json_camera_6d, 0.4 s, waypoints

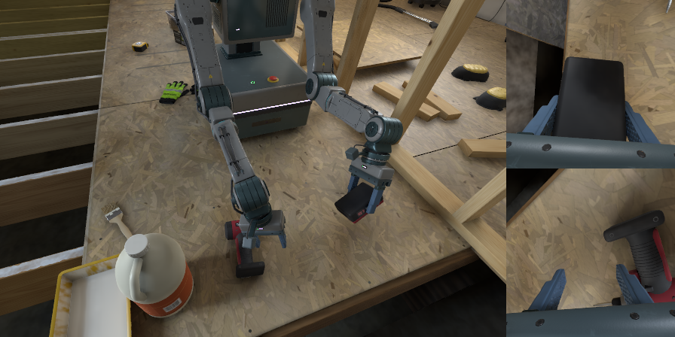R 49 211 707, 26 73 64, -95 8 29, 66. L 308 96 717, -15 94 32, -32 -35 88, 75. Camera 773, 3 -68 -73
{"right": {"position": [0.049, 0.211, 0.707], "rotation": [-0.159, 0.682, -0.714, -0.953, 0.084, 0.292], "gripper": 0.066}, "left": {"position": [0.308, 0.096, 0.717], "rotation": [-0.936, -0.027, -0.351, -0.319, -0.352, 0.880], "gripper": 0.075}}

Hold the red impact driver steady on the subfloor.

{"right": {"position": [-0.023, 0.234, 0.711], "rotation": [0.145, 0.657, -0.740, -0.984, 0.171, -0.042], "gripper": 0.066}, "left": {"position": [0.308, 0.094, 0.715], "rotation": [-0.936, -0.029, -0.351, -0.320, -0.348, 0.881], "gripper": 0.065}}
